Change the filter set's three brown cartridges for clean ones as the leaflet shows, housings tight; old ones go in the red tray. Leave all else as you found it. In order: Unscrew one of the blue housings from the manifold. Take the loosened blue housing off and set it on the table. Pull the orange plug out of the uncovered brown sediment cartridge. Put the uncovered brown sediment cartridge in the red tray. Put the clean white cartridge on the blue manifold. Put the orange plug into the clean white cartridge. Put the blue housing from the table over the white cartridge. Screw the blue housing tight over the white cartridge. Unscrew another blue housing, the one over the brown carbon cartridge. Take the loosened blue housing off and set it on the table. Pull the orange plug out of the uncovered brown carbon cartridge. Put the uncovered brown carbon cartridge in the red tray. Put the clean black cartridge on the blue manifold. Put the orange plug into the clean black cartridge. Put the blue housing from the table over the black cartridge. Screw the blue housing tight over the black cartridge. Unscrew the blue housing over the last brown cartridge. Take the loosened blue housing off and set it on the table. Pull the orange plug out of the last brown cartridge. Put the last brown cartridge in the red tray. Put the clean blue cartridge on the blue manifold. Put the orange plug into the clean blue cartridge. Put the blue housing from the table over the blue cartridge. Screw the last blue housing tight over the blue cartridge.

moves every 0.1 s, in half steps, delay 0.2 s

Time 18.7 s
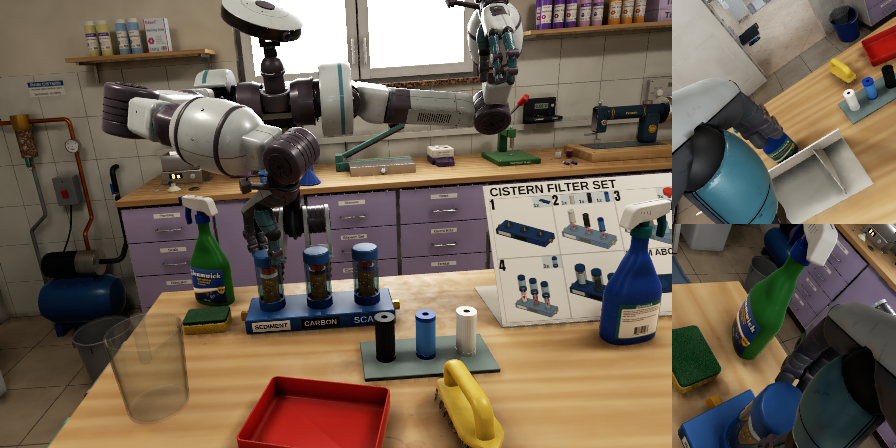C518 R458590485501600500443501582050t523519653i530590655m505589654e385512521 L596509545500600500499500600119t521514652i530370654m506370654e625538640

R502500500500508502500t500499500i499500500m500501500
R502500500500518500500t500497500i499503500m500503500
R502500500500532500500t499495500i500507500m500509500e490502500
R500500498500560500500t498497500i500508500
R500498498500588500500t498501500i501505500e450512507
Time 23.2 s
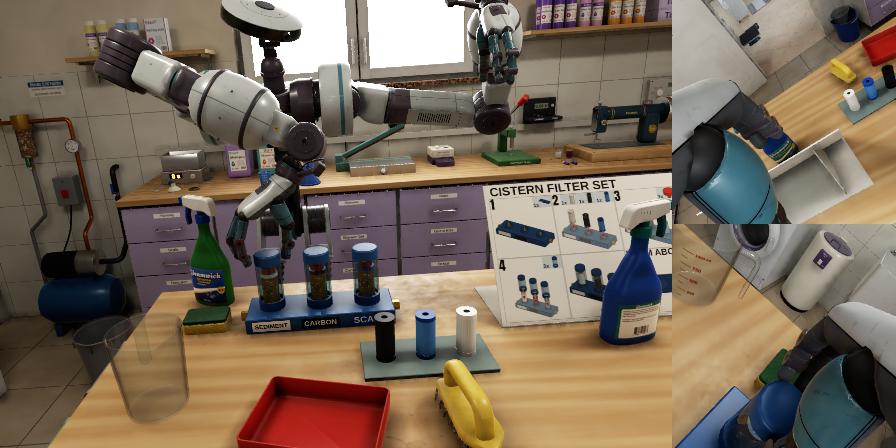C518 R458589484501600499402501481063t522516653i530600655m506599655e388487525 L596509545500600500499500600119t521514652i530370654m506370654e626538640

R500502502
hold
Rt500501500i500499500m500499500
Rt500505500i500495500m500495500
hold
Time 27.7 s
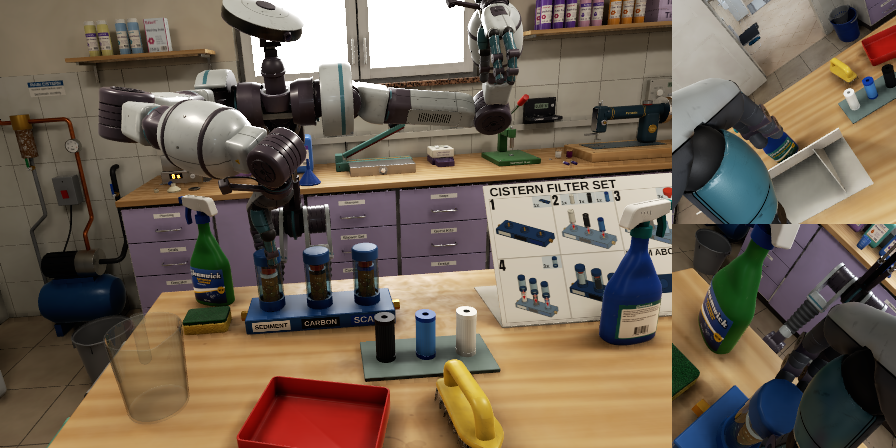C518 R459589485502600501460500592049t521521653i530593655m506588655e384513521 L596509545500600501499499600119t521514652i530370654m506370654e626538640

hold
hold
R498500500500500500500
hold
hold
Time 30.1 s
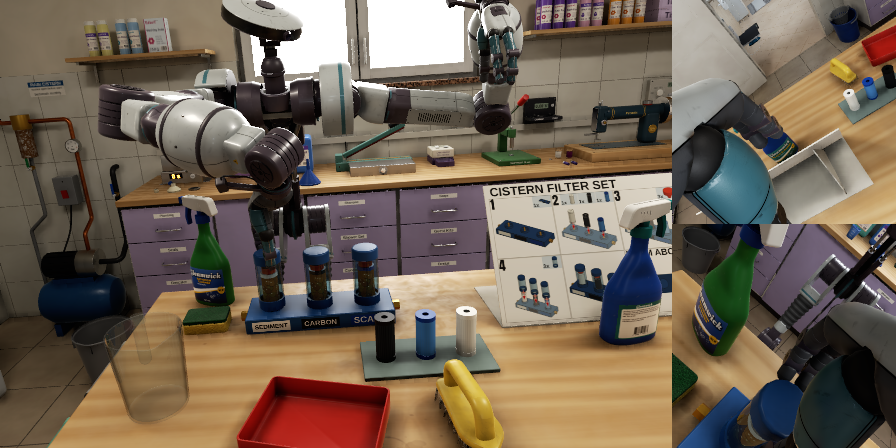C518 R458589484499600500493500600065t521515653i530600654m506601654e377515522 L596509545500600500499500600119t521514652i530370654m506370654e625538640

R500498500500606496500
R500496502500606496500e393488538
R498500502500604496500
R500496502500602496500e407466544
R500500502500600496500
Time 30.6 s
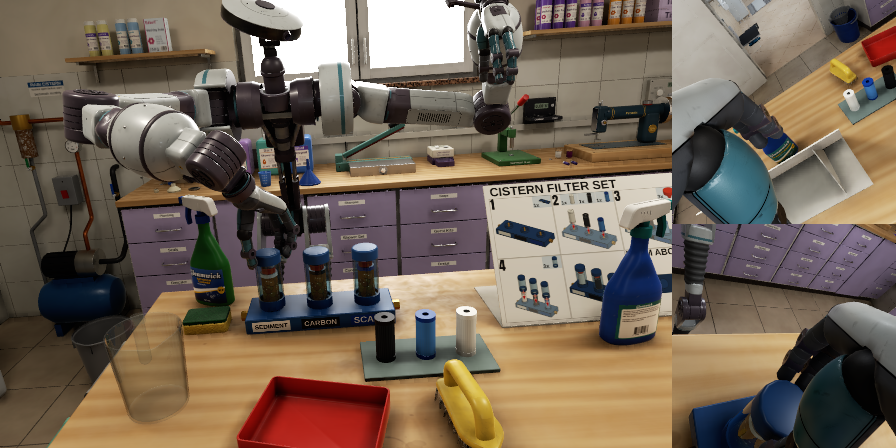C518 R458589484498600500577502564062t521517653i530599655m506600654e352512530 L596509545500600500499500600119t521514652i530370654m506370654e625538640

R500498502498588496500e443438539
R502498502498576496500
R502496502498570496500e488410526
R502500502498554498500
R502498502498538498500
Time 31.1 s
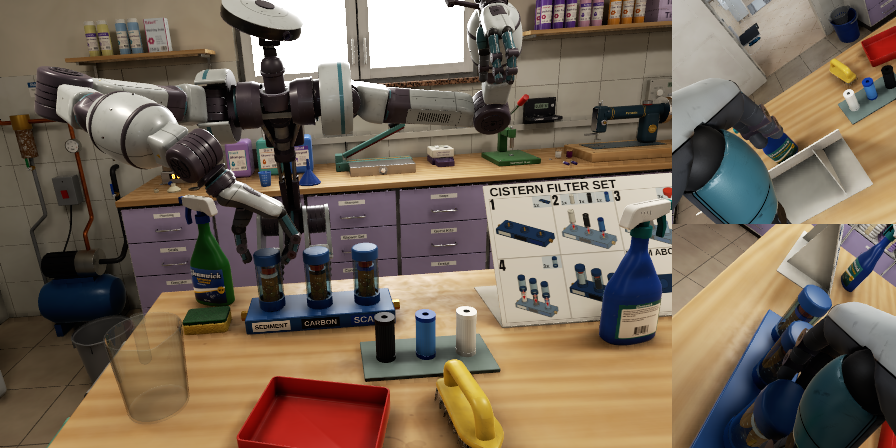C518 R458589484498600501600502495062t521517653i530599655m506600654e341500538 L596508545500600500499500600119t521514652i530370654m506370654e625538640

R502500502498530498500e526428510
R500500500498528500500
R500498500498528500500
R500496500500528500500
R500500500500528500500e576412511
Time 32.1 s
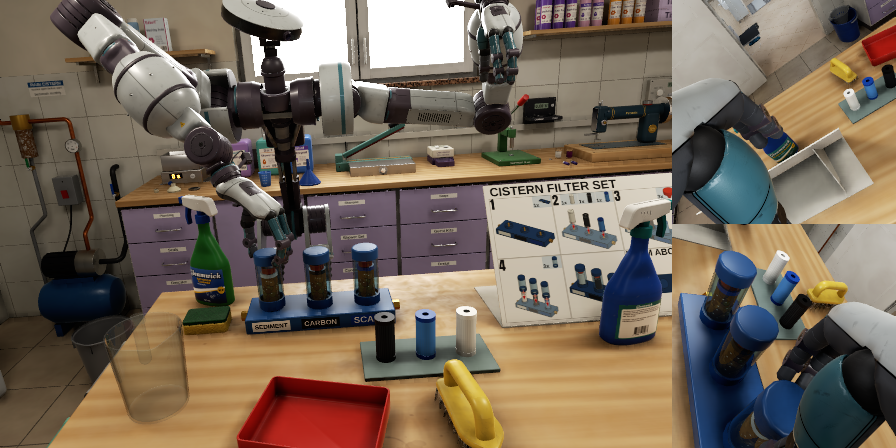C518 R459589485500600501576501435062t521517653i530599655m506600654e360462543 L596509545500600501499499600119t521514652i530370654m506370654e626538640

R498500498500528500500
R502496500500526500500
R504500502500530500500
R502500500498552502500
R500502500500576502500e530518477
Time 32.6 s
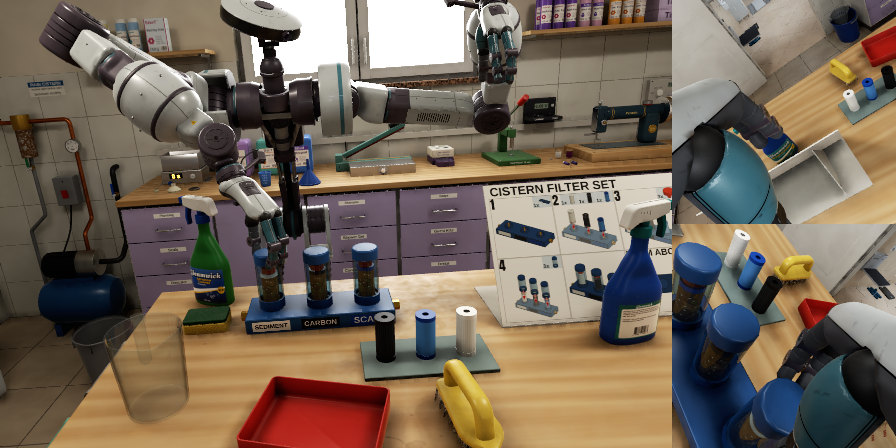C518 R458589484500600501559500419062t521517653i530599655m506600654e353470541 L596509545500600500499500600119t521514652i530370654m506370654e625538640

R500500500500592502500e562506471
R502500500498600502500e583496469
R504502500498604504500
R504500500500604504500e609502468
R502502502500604504500
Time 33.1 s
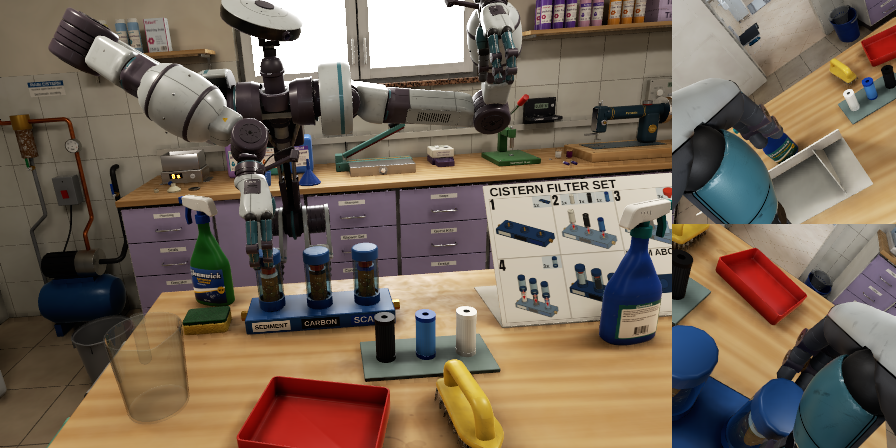C518 R458589484502600501494501400062t521517653i530599655m506600654e363474536 L596509545501600501499499600119t521514652i530370654m506370654e625538640

R502500502500604504500e583538469
R502500500502602504500e567560467
R500502500502602504500
R500506502502594504500
R504500500502582504500e554520489
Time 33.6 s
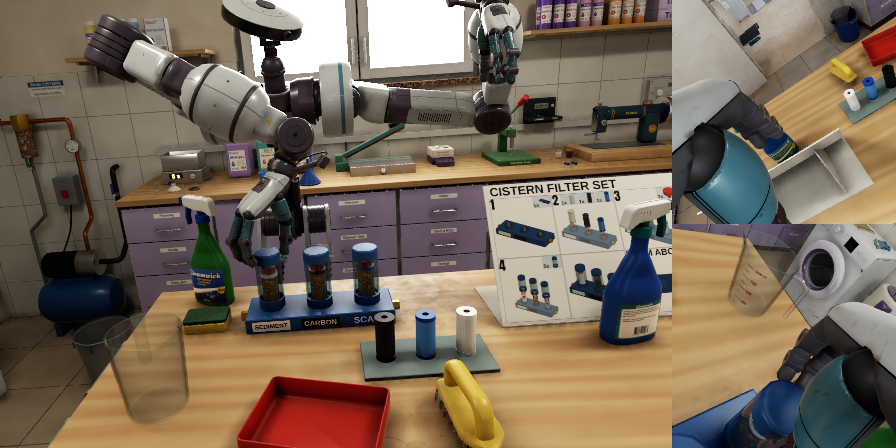C518 R458588484502600499411501455062t521517653i530599655m506600654e386485526 L596509545500600500499500600119t521514652i530370654m506370654e625538640

R504500502504554502500
R502498502502522502500
hold
hold
Ri499499500
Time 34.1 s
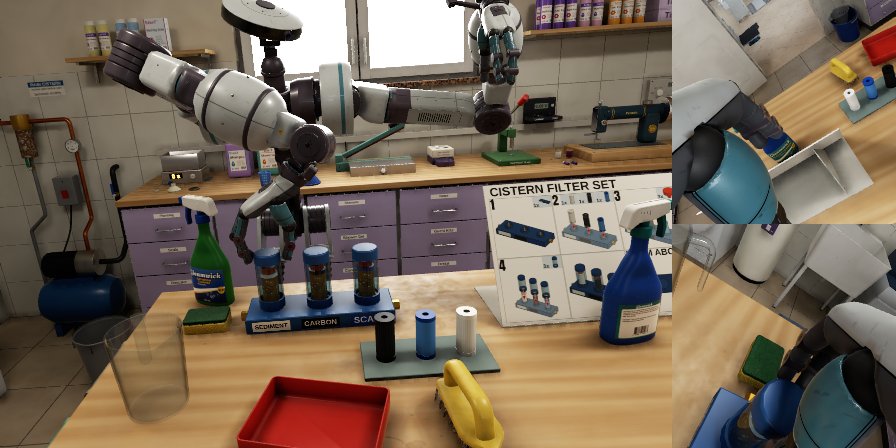C518 R459589485500600500400500504062t521517653i530599655m506600654e393488524 L596509545500600501499499600119t521514652i530370654m506370654e626538640

Rt500504500i499496500m500496500
R500500498502496500500t500505500i500495500m500495500
R500500498500488500500i500495500m500495500
R500500500500472500500t500504500i500495500m500495500e490482506
R500500502500454498500t500499500i500501500m500495500
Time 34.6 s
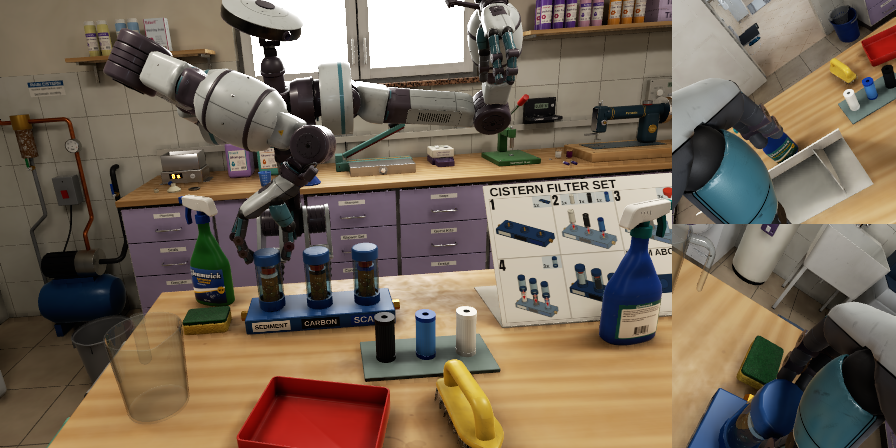C518 R458589484500600500400500502056t521519653i530596655m506596654e393488524 L596509545500600500499500600119t521514652i530370654m506370654e625538640

R500500502500426498500i500501500m500495500
R500500502500404498500t500504500i500496500m500499500e426498509
R500498500500392498500t500513499i500490499m500498499
R500500500500390498500t501520497i500485498m500495498e406488522
R500500502498390498500t502520496i500485497m500494498e402480530
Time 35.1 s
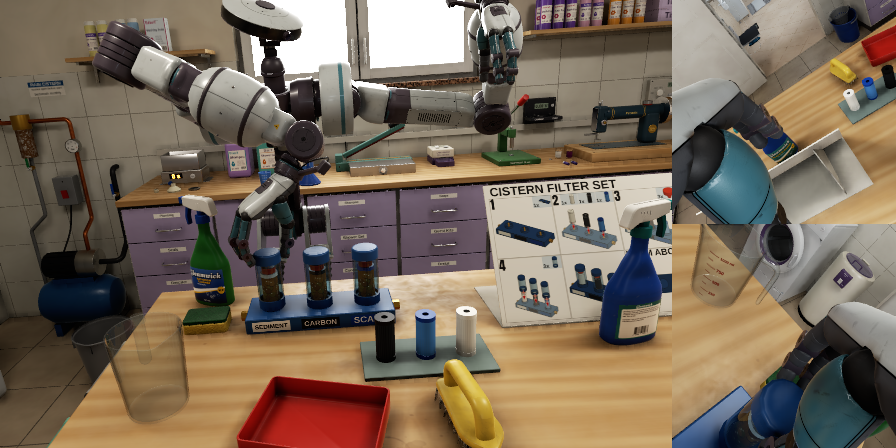C518 R458589484500600501418500443052t522521653i530595655m506592655e380484527 L596509545500600500499500600119t521514652i530370654m506370654e625538640

R500500502500390496500t502522496i500484497m500493498e395484536
R500500502500390496500
R500500502500392496500i500483497e393504540
R500500502502402496500t503521496
R502500502502414496500e440498529
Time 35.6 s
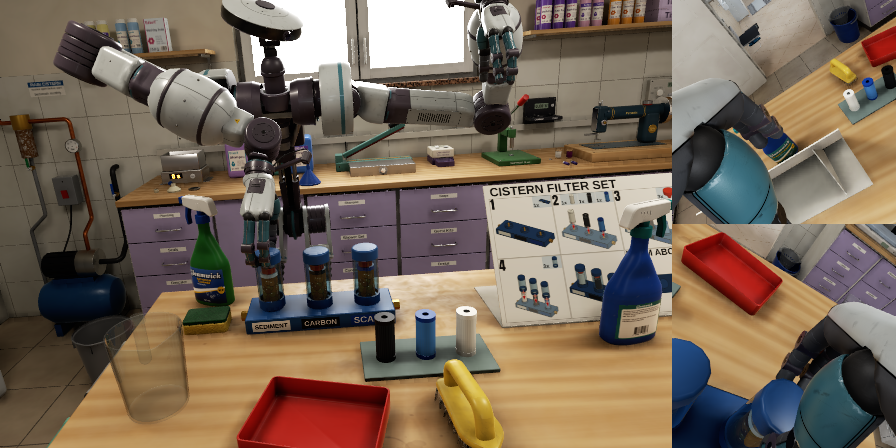C518 R458589484498600500495500400049t520523653i530594655m505591654e360481534 L596509545500600500499500600119t521514652i530370654m506370654e625538640

R502500502502426496500
R502500502502440496500e482482516
R502500502504454496500
R500500502504460498500
R502500502502460498500
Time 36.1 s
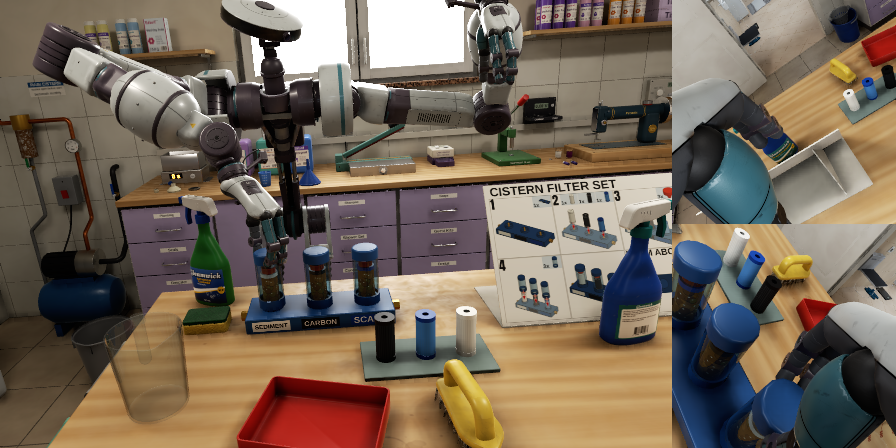C518 R458589484499600499564500424049t520523653i530594655m505591654e347479541 L596509545500600500499500600119t521514652i530370654m506370654e626538640

R502500502502460498500e480536496
R502500502502458498500e454586493
R502500502502456498500t505521496i499484497m501493499e448614491
R502500502502454498500e460618491
R502498504502454498500
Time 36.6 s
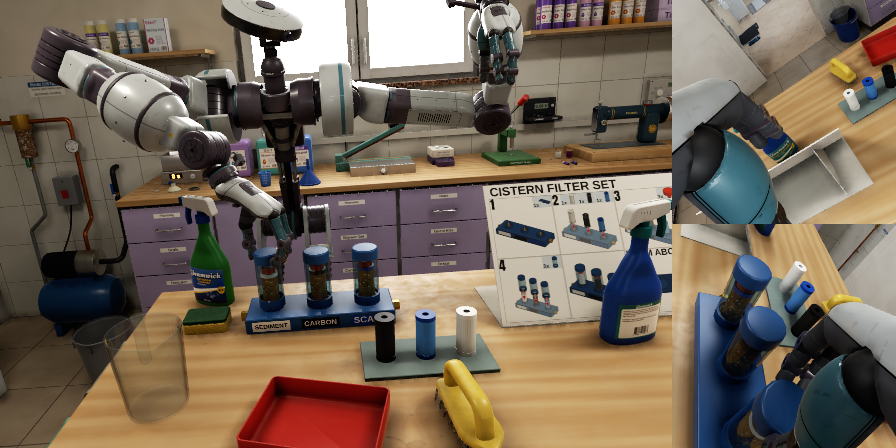C518 R458589484499600499588500453049t520523653i530593655m505591654e343485541 L596509545500600500499500600119t521514652i530370654m506370654e625538640

R502498504502450498500
R502500504502440500500
R502498504502430500500
R502498504502420500500e547558469
R502498502504408500500
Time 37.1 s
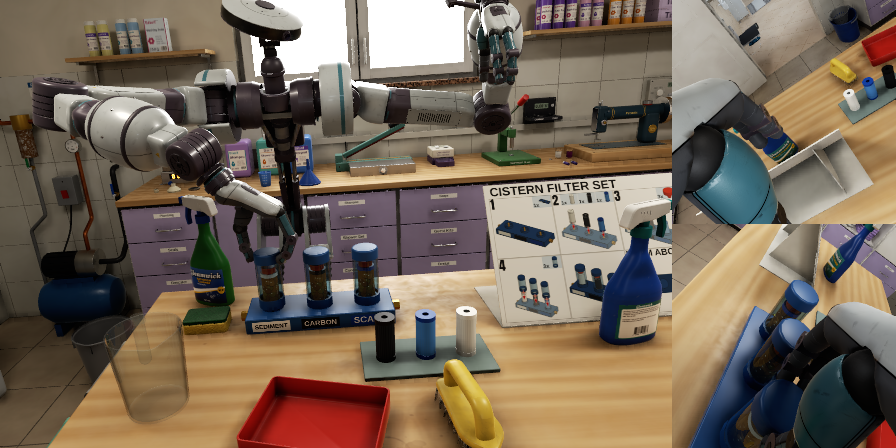C518 R458588484500600499600500504049t521523653i529593655m505590654e339513537 L596509545500600500499500600119t521514652i530370654m506370654e626538640

R502498502504396500500e593532454
R502498502502390502500
R502498502500390502500e613506456
R500498502502390502500e615484462
R500498502502390504500e611476470
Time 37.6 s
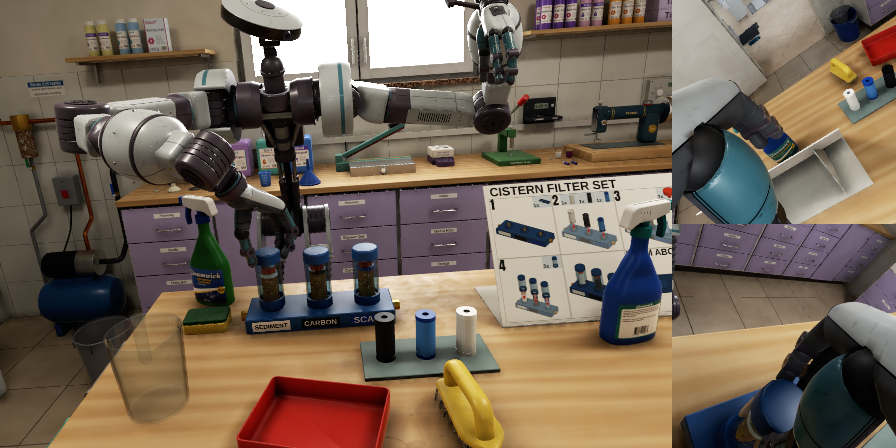C518 R458588484501600499567500574049t522523653i529593655m506590655e356521528 L596509545500600501499499600119t521514652i530370654m506370654e625538640

R500498502500390504500e602478476
R500498502500394504500e588460484
R500498500500406504500e572450491
R500498500498426506500
R498498500498460504500
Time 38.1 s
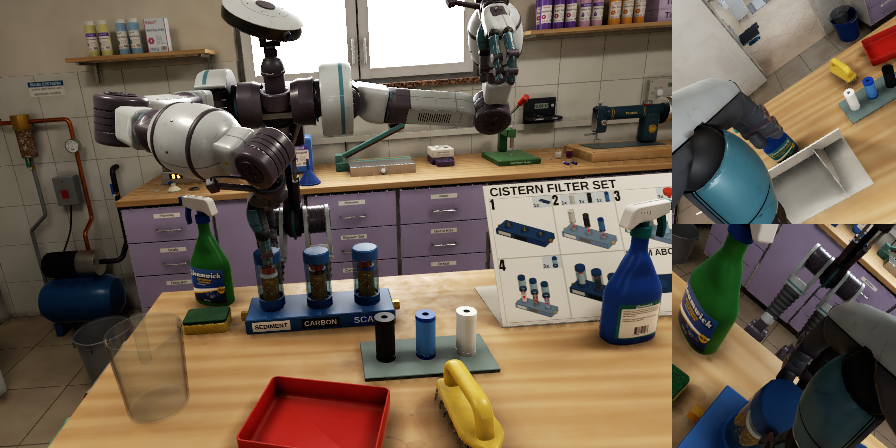C518 R459588484503600500474500597049t523523653i530594655m506590655e381515521 L596509545500600501499499600119t521514652i530370654m506370654e626538640

R498498500500486504500t500522496
hold
hold
hold
Rt500520496i500485497m500495498
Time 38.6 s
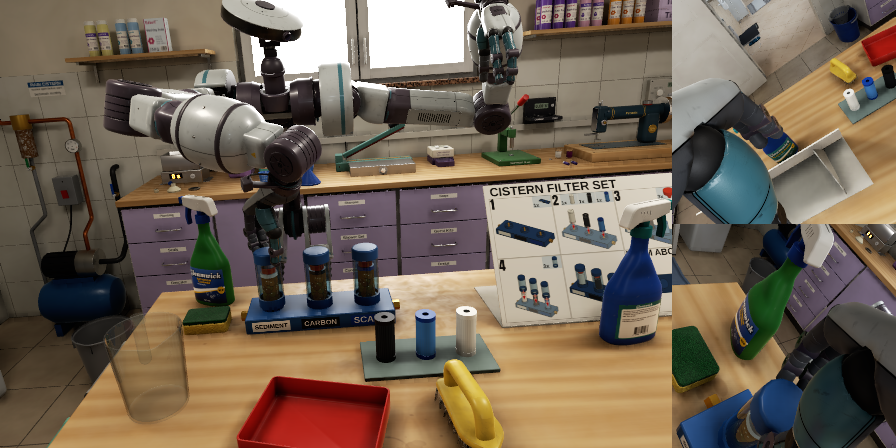C518 R458588484501600501443500582049t523523653i530594655m506590655e387511521 L596509545500600501499499600119t521514652i530370654m506370654e625538640

R500498498500502500500t500509499i500493499m500498499
R500498498500504500500t500499500i500501500m501500500
R500498500500506500500m501500500
R500498500500516502500t501499500m500501500
R500500498500532502500i500501500e490502502
R498500498500560500500t501499500i500502500m499502500
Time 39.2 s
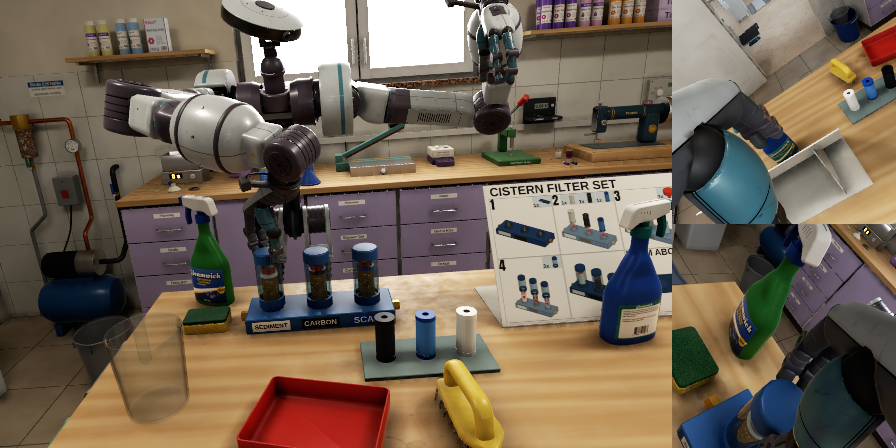C518 R458588484501600500445500583052t522521653i530595655m506591655e386511521 L596509545500600500499500600119t521514652i530370654m506370654e625538640

R498500500500588500500t500495500i500506500m500506500e448512507
R496502500500602500500t500494500i500506500m500507500
R496500500500604498500t499497500i500503500e414508517
R498500502502604498500i500499500m500502500e404502524
R500498502500604498500e398494530
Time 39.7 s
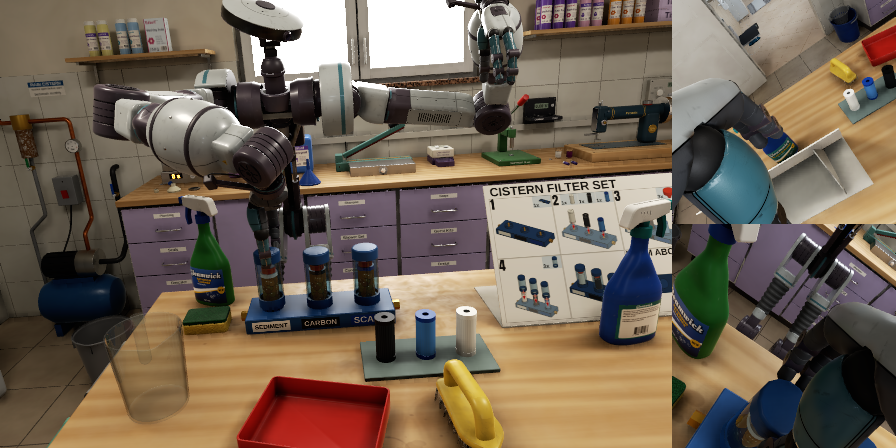C518 R458588484499600499502501600062t522517653i530601655m506598655e377513522 L596509545500600500499500600119t521514652i530370654m506370654e625538640

R500502502500604496500t500501500e393492536
R500498502500604496500
R498500502500602496500e405468546
R498500502498600496500
R500498502498590496500e441436541
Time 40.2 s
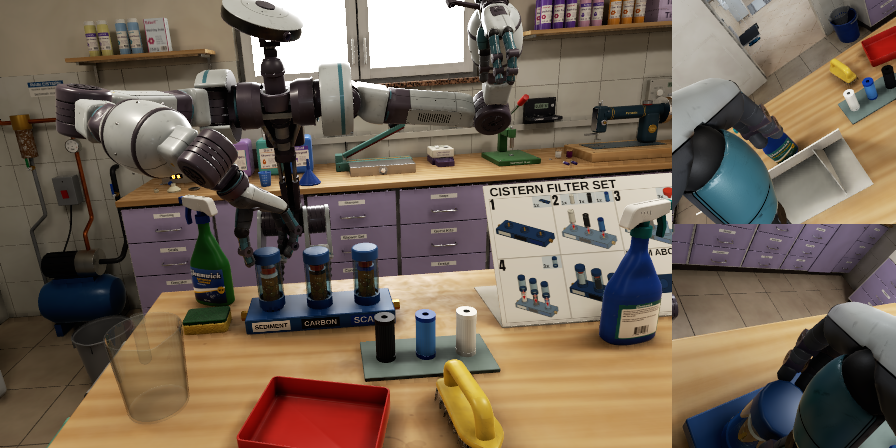C518 R458588484498600500583502556063t522516653i530600655m506600655e353511530 L596509545500600500499500600119t521514652i530370654m506370654e625538640

R500500504498578496500
R500498502498570498500e494404526
R502500502498554498500
R502500502498536498500
R500502502500528500500
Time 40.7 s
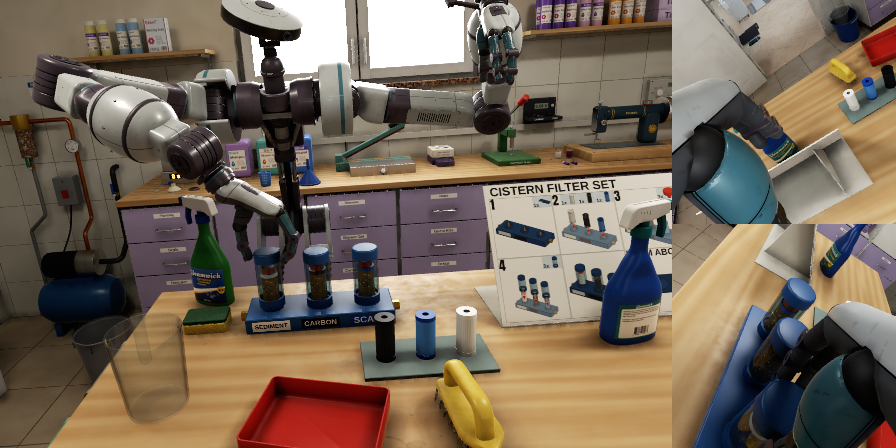C518 R458588484499600501597501476063t522517653i530600655m506600655e343488540 L596509545500600500499500600119t521514652i530370654m506370654e625538640

R500500500500526500500e540426507
R500500500498526500500
R500500502498526500500
R500498500498526502500e586404515
R500498500500524502500e582418515
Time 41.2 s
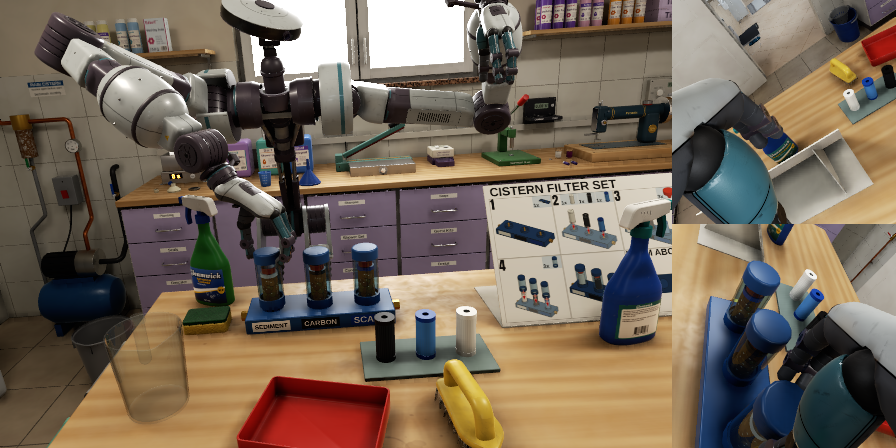C518 R458588484500600500588500452063t522517653i530600655m506600655e355468542 L596509545500600501499499600119t521514652i530370654m506370654e625538640

R498500500500524502500e554448511
R498500502500522500500
R498502500500522500500
R498502498500522500500
R498498498498522500500e456544493
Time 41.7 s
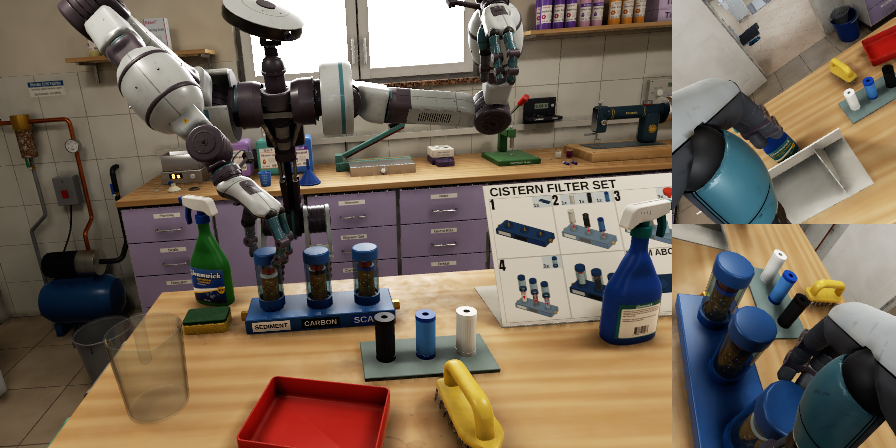C518 R459588485500600500577500436063t522517653i530600655m506600655e365457544 L597509545500600500499500600119t521514652i530370654m506370654e625538640

R500498500498520500500
R502498500500520500500
R502500500500522500500
R502500500500522500500
R500502500500536502500
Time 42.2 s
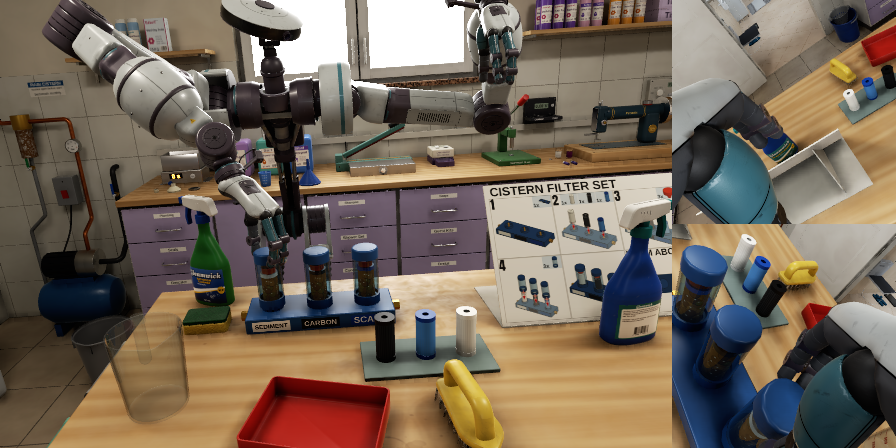C518 R458588484500600500563500422063t522517653i530600655m506600655e356467542 L596509545500600500499500600119t521514652i530370654m506370654e625538640

R500500498500564502500e522518482
R500500500500588502500e546510475
R502500502498598502500e576500471
R504500500498602504500e597496468
R504500500498604504500e607498468
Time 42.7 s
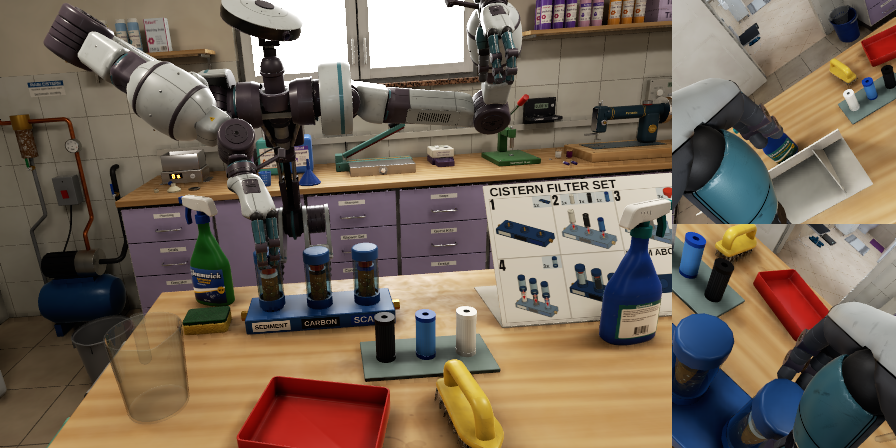C518 R458588484501600501520501402063t522517653i530600655m506600655e358471539 L596509545500600500499500600119t521514652i530370654m506370654e625538640

R502502502500604504500
R502502500500604504500e581544465
R502502500502604504500e553586457
R500502500502604504500
R500504500502598504500
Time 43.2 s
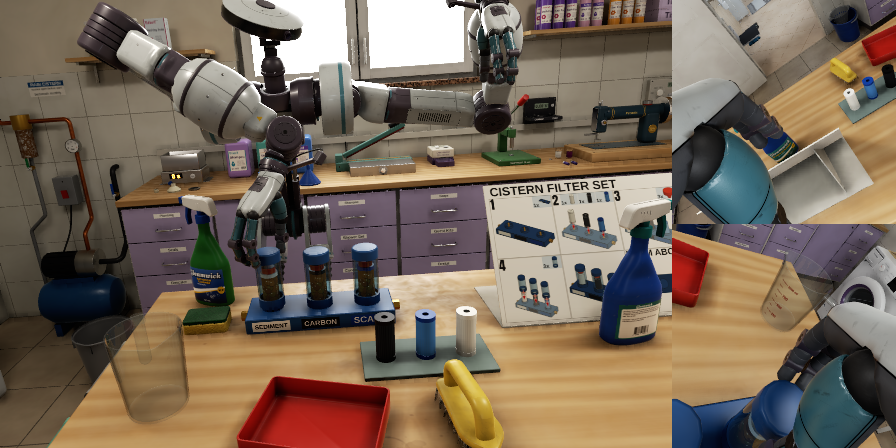C518 R459588484502600499426501433063t522517653i530600655m506600655e382480528 L596509545500600501499499600119t521514652i530370654m506370654e625538640

R504498500502586504500e556524487
R502502504504566504500
R502498502502534502500
hold
hold
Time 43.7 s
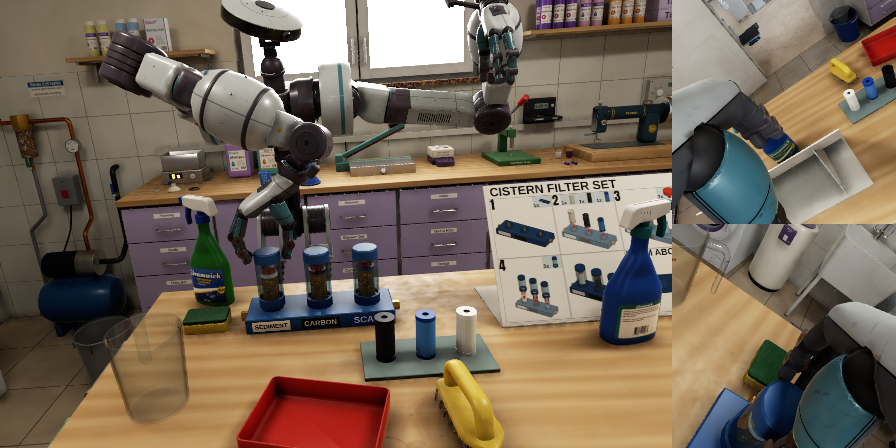C518 R458588484500600500400500502063t522517653i530600655m506600655e391489524 L596509545500600500499500600119t521514652i530370654m506370654e626538640

R500502500500500500500
hold
hold
hold
Rt500501500i500499500m500498500
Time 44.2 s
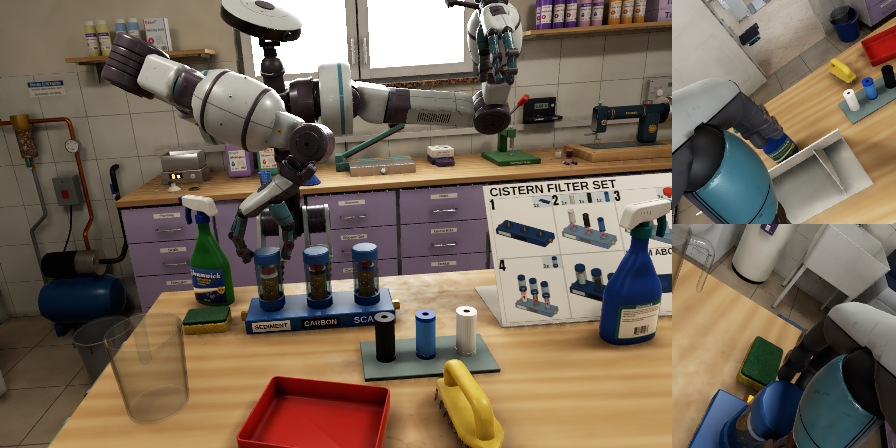C518 R458588484500600500400500504063t522517653i530600655m506600655e392489524 L596509545500600500499500600119t521514652i530370654m506370654e625538640

Rt500504500i500495500m500495500
R500500500500496500500t500505500m500494500
R500500500500488500500i500495500m500494500
R500500500500472500500t499504500i500498500m500494500e496486504
R500500500500454500500t499499500i500499500m500494500
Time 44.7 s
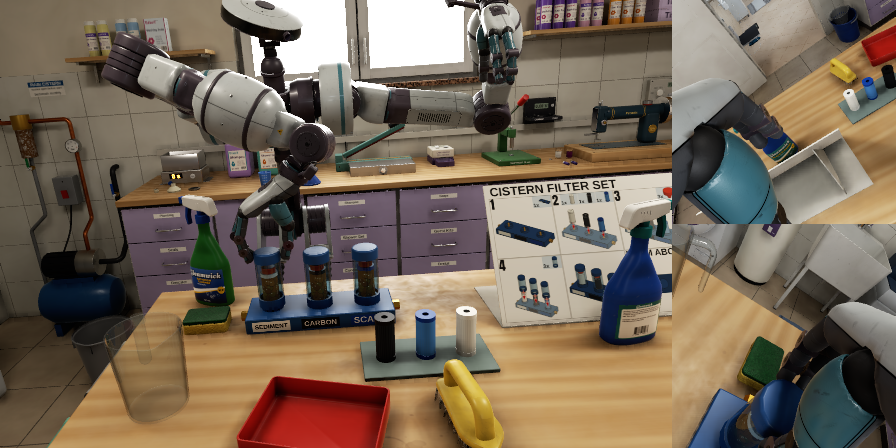C518 R458588484500600500400500501055t522520653i530596655m506594655e392489524 L596509545500600500499500600119t521514652i530370654m506370654e625538640

R500498500500426500500t500503499i500496499m500499499e468468513
R500500502500404498500t500511498i500491498m501497498
R500500502500392498500t501519497i500487498m501494498e424462523
R500498502500390498500t501521496i500486497m501493498
R500498502500390498500i499485498m500492499e402478530
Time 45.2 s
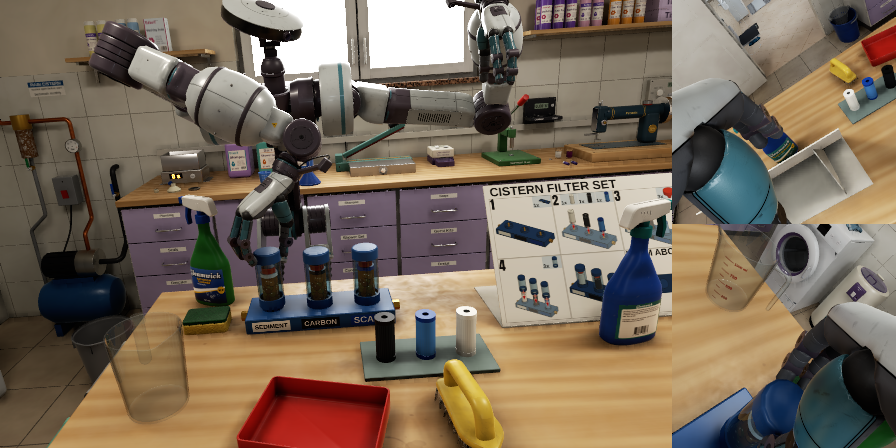C518 R458588484500600501418500443050t522522653i530594654m506592654e385483527 L596509545500600500499500600119t521514652i530370654m506370654e625538640

R500498502500390496500m500492498e395488534
R500498502500390496500
R500498502502392496500e395506538
R498498502502402496500e411506536
R500498502502414494500e437496531
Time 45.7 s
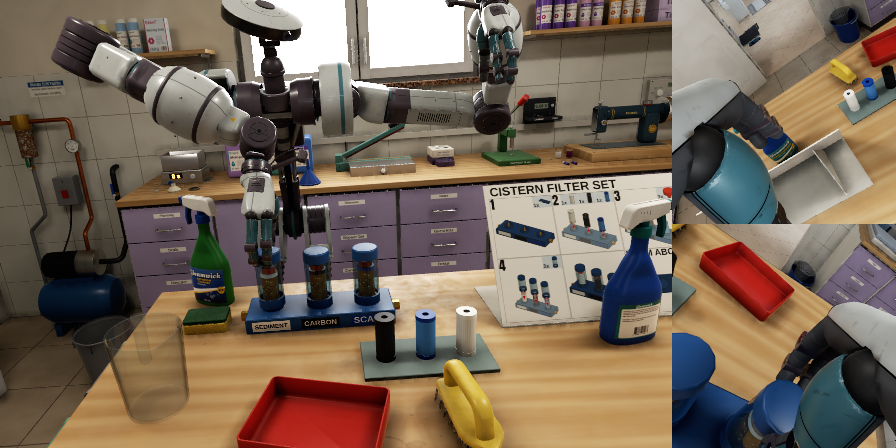C518 R458588484498600500505500400049t521523653i530593655m505591654e361479534 L596509545500600500499500600119t521514652i530370654m506370654e625538640

R500498502504426496500
R500498502504442496500e490478514
R500498502504458496500e512462512 Le500500500
R500498502502464498500
R500498502502464500500
